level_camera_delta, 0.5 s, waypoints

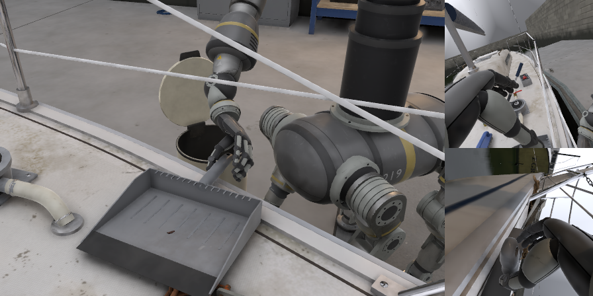R 3 483 697, -43 57 -70, 83 -6 -56, 55, tips 13 6 104, 18 73 106, 3 73 105, -10 73 102, -23 75 92. L 75 45 561, -18 84 51, 91 35 -24, 81, tips 13 10 103, 18 -89 104, 3 -89 105, -11 -90 102, -24 -88 86. Camera 527, 0 52 85, 100 0 0

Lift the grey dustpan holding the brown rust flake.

R528500497500500500499t500500500i500499500m500500500r500500500l500501500 L500500500
